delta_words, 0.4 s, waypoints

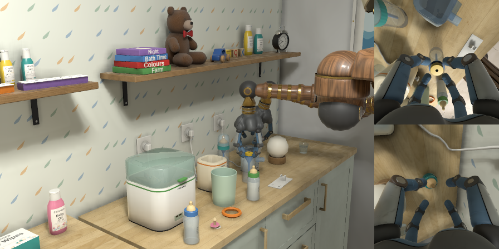R 341 595 2123, -22 94 26, 6 -26 96, 73, tips 0 -46 179, 46 0 179, 0 46 179, -46 0 179. L 266 569 1777, 2 100 1, 83 -2 56, 51, tips 0 35 178, 34 0 179, 0 -35 179, -34 0 178. Base. Camera 1561, 0 24 97, 100 2 0

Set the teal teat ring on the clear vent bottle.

R right 0 open 1t500500500i500500500m500500500r500500500 L up 3 open 1t500500500i501500500m499500500r500500500 B500500500
